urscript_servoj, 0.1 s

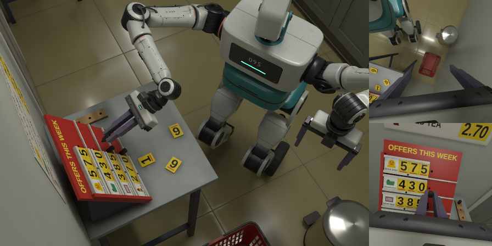R joints 116 36 -108 102 -131 87 95, 645 -263 198, 76 -42 -50, -48 -88 1, 16. L joints -12 136 38 87 -44 107 -155, 376 339 311, 0 0 -100, 0 100 0, 128. Torso joints 221. Camera 1073 293 1464, -42 -26 -87, -56 83 2
servoj([2.0185, 0.6260, -1.8888, 1.7743, -2.2806, 1.5222, 1.6642]) # right
rq_move(223) # right
servoj([-0.2121, 2.3766, 0.6673, 1.5190, -0.7654, 1.8650, -2.6994]) # left
rq_move(0) # left
set_torso([0.221])

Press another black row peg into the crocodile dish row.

servoj([2.0044, 0.6108, -1.8915, 1.7504, -2.3014, 1.5098, 1.6726]) # right
rq_move(255) # right
servoj([-0.2117, 2.3755, 0.6672, 1.5190, -0.7649, 1.8653, -2.6995]) # left
